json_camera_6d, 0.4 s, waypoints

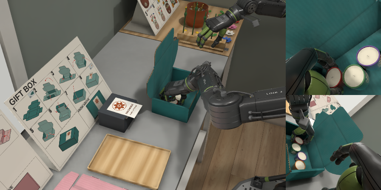R 269 -211 1415, -37 73 58, -82 3 -56, 60, tips 15 10 124, 24 84 125, 6 84 125, -10 41 66, -22 39 59. L 121 31 1377, -7 74 67, 91 32 -26, 37, tips 15 -22 124, 24 -74 125, 6 -74 125, -10 -43 56, -22 -42 51. Base. Camera 948, 1 -76 -65
{"right": {"position": [0.269, -0.211, 1.415], "rotation": [0.426, 0.686, -0.589, -0.825, 0.027, -0.565], "gripper": 0.060, "thumb": [0.015, 0.010, 0.124], "index": [0.024, 0.084, 0.125], "middle": [0.006, 0.084, 0.125], "ring": [-0.010, 0.041, 0.066], "little": [-0.022, 0.039, 0.059]}, "left": {"position": [0.121, 0.031, 1.377], "rotation": [0.403, -0.589, 0.701, 0.912, 0.319, -0.257], "gripper": 0.037, "thumb": [0.015, -0.022, 0.124], "index": [0.024, -0.074, 0.125], "middle": [0.006, -0.074, 0.125], "ring": [-0.010, -0.043, 0.056], "little": [-0.022, -0.042, 0.051]}, "base": [0.000, 0.000, 0.000]}

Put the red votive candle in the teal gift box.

{"right": {"position": [0.270, -0.211, 1.416], "rotation": [0.426, 0.687, -0.589, -0.825, 0.027, -0.564], "gripper": 0.060, "thumb": [0.015, 0.010, 0.124], "index": [0.024, 0.085, 0.125], "middle": [0.006, 0.085, 0.125], "ring": [-0.010, 0.041, 0.066], "little": [-0.021, 0.039, 0.060]}, "left": {"position": [0.121, 0.036, 1.381], "rotation": [0.400, -0.589, 0.702, 0.913, 0.320, -0.252], "gripper": 0.044, "thumb": [0.015, -0.017, 0.124], "index": [0.025, -0.078, 0.125], "middle": [0.006, -0.078, 0.125], "ring": [-0.010, -0.043, 0.056], "little": [-0.021, -0.041, 0.052]}, "base": [-0.001, -0.001, 0.000]}
